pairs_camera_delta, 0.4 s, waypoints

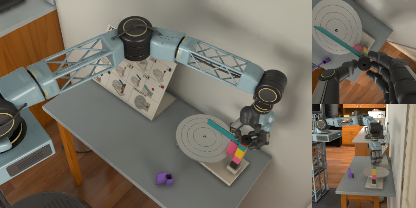R 339 127 1220, -6 65 76, 98 18 -8, 32, tips 0 -27 176, 30 18 176, 0 28 178, -30 19 176. Base. Camera 2026, 6 -65 -76

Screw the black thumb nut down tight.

position x=+1 y=+0 z=+0 rotation rx=+0.4 ry=-6.2 rz=-7.1 grip=+4 thumb thumb_x=+0 thumb_y=-2 thumb_z=-1 index index_x=+0 index_y=+2 index_z=+0 middle middle_x=+0 middle_y=+3 middle_z=+0 ring ring_x=+0 ring_y=+2 ring_z=+0
